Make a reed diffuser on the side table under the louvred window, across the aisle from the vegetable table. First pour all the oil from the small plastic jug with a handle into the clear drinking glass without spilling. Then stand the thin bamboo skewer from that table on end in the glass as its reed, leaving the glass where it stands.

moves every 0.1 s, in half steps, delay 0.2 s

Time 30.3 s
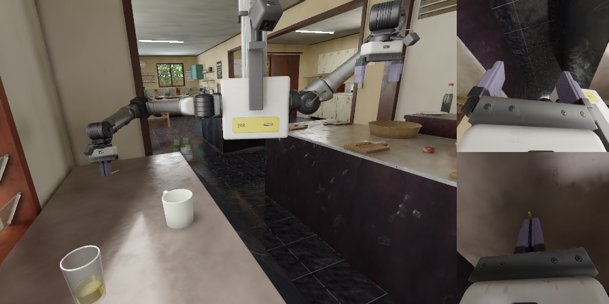C517 R376584465510596473402504478002e386527557 L618505440500600500400500504094e663466508

R542446397471494491500
R542446397471494491500
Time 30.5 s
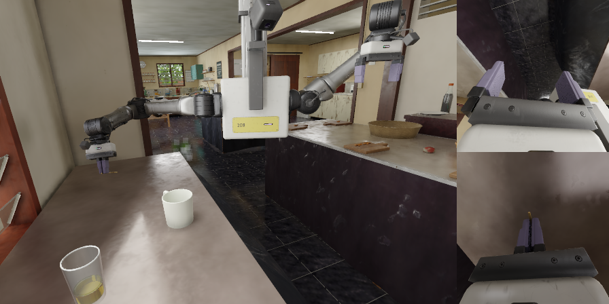C517 R380578455513592464403505476002e384528552 L618505439500600500400500504094e663465508

R542446397473494490500
R542444397471494491500
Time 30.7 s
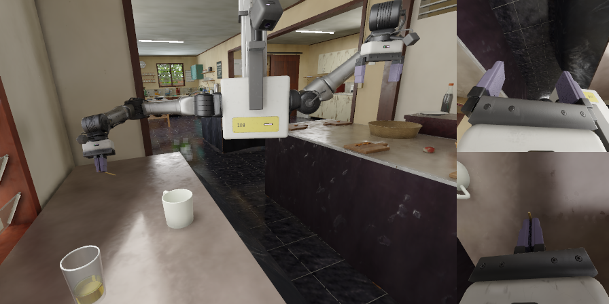C517 R385573444517588455404505473002e383528546 L618505440500600500400500504094e663466508

R542444397471494491500
R542446397471494491500
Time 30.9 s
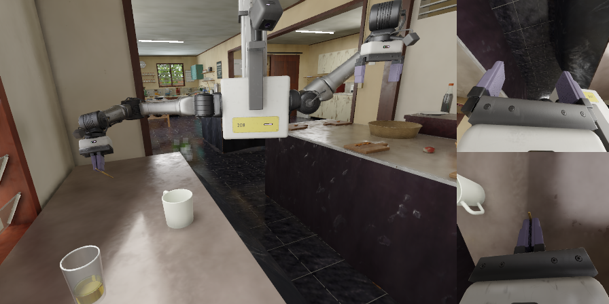C517 R390565431522581445405506470002e381527539 L618505439500600500400500504094e663466508

R544448396471494491500
R543452394471494491500
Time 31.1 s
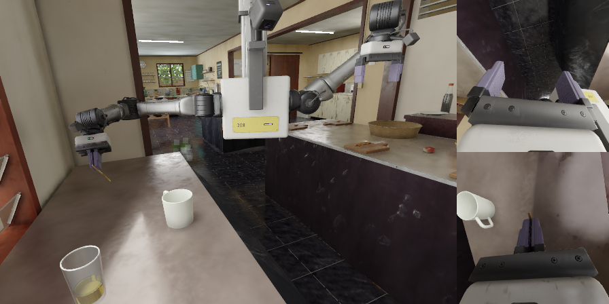C517 R393561423525576440405506468002e380526532 L618505440500600500400500504094e663466508

R543456394471494491500
R544458393471494491500
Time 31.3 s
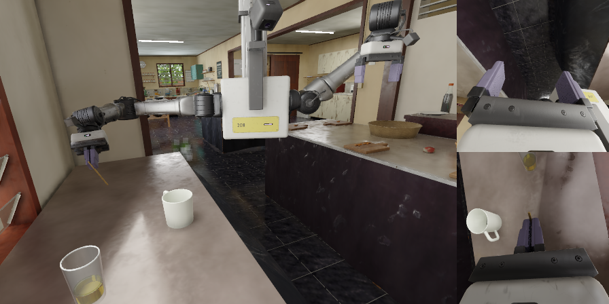C517 R398556412529569433406506465002e380525524 L618505439500600500400500504094e663465508

R544460393471496491500
R546464392473496490500e514488412 Le500502500
